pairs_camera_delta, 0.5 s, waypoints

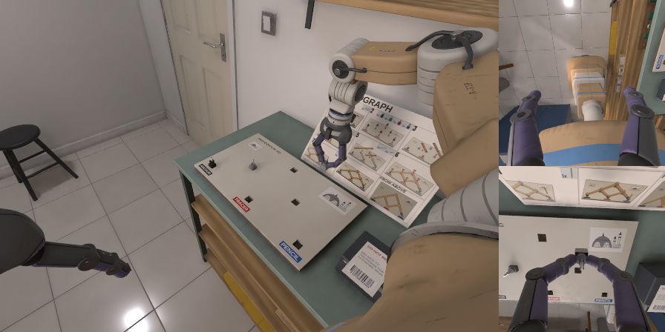R 236 -14 750, 0 73 68, 64 52 -56, 13, tips 0 -16 145, 0 14 145. L -208 152 252, 0 74 67, 76 -43 48, 126, tips 0 75 146, 0 -74 147. Base. Head -40 42. Camera 634, 0 -74 -67

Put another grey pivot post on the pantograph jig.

R: position x=+0 y=+0 z=+0 grip=-13 thumb thumb_x=+0 thumb_y=+8 thumb_z=-3 index index_x=+0 index_y=-11 index_z=-4 | L: position x=+0 y=+0 z=+0 rotation rx=+0.1 ry=+0.0 rz=+0.0 | base forward=+72 left=+0 turn_left=+0.0 | head pan=+0.1 tilt=+0.0
